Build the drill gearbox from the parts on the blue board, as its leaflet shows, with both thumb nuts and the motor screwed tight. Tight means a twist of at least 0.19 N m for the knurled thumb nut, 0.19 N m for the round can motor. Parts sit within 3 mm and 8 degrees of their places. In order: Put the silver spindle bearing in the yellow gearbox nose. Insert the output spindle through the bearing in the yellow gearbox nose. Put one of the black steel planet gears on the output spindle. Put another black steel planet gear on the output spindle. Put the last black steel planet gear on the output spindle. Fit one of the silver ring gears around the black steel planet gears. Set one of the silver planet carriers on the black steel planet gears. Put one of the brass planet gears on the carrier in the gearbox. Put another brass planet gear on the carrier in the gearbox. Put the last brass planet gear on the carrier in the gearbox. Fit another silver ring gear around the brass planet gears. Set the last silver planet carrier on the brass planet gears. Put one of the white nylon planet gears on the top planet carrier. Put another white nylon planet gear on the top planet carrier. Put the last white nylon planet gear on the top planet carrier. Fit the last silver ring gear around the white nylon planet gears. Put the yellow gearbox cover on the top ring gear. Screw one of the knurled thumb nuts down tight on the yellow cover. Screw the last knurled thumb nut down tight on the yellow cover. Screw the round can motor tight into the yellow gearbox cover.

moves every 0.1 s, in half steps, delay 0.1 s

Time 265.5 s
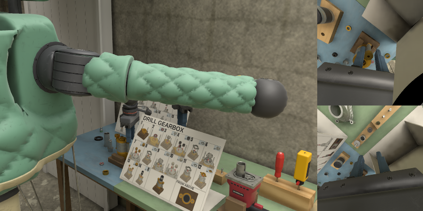C518 R529634587500600499532500405034e576563472 L471655596500600500468500405027e376577675

L472496508
L476498503
hold
hold
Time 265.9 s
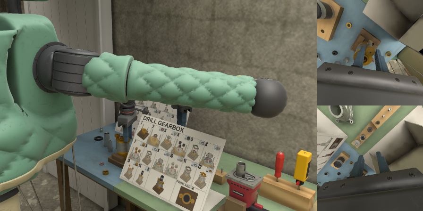C518 R528633587500600499532499405034e576563472 L467655598500600500468500405027e372577676

hold
hold
hold
L496496500500458500503
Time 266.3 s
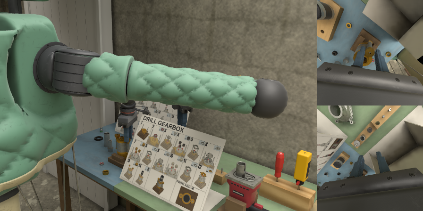C518 R528633587500600499531499405034e576563472 L468656597500600500468500405027e373577676

L496496500500416500500
L497498499500396500500
L497498499500398500500
L499498498500436500500
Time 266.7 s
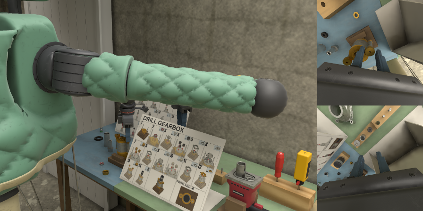C518 R528633587500600499532499405034e576563472 L468655598500600500523500403030e370582676

L497498499500474500500
hold
hold
L499496498502538499470
